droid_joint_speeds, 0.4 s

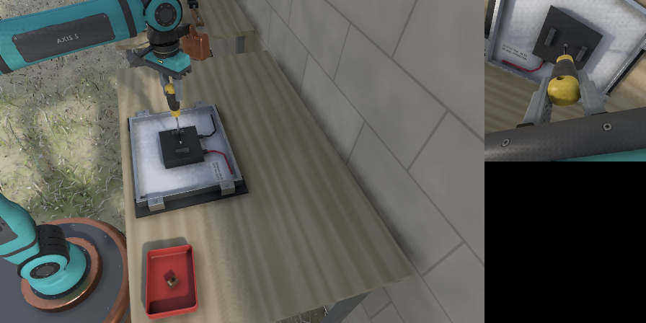R joints 7 -8 95 -1 93 -27, 567 -63 218, -1 -2 -100, -35 94 -1, 31. Camera 293 -721 734, 41 52 -75, 80 -60 3

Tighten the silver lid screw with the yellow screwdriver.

[0.00, -0.02, 0.02, 0.00, -0.02, -2.06, 0.81]
